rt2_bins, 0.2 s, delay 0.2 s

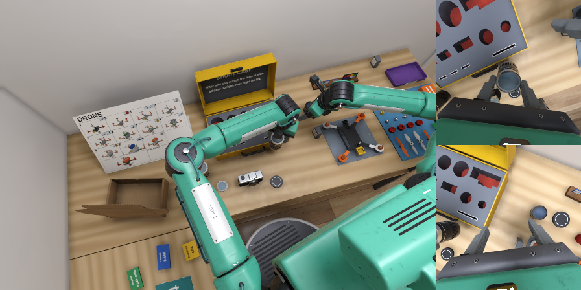R 534 -303 150, 36 12 -92, 30 -95 0, 83. L 495 -132 155, -1 0 -100, -77 -64 1, 52. Base. Camera 189 226 1097, 39 -14 -91, -49 -87 -8

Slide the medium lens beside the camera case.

0 125 99 129 125 145 121 62 121 124 103 128 128 129 158 128 128 128
